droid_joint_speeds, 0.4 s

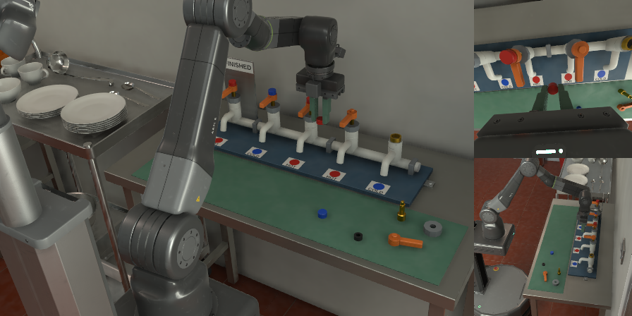R joints -5 46 63 0 71 6, 663 -7 152, 0 0 -100, -1 -100 0, 20. Torso joints 452. Base. Camera -482 -611 894, 66 51 -55, 56 -82 -9

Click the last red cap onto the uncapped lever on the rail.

[0.17, 0.26, -0.67, 0.00, 0.41, -0.17, 0.91, 0.000, 0.000, 0.000, 0.000]
